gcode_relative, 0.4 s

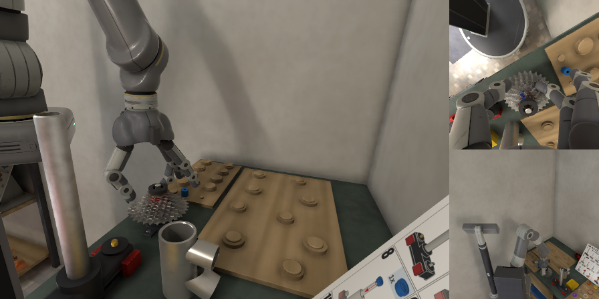R 320 -185 72, -1 5 -100, 98 21 1, 48, tips 0 -37 175, 30 97 175, 0 34 177, -30 104 172. Camera 256 -679 320, 43 85 -31, 90 -44 4

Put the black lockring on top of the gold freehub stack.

G91 G1 X-0.9 Y-2.1 Z-0.9 A-0.1 B0.1 C-4.5 S34.4
M100 (ring) 0.0 -4.2 2.1
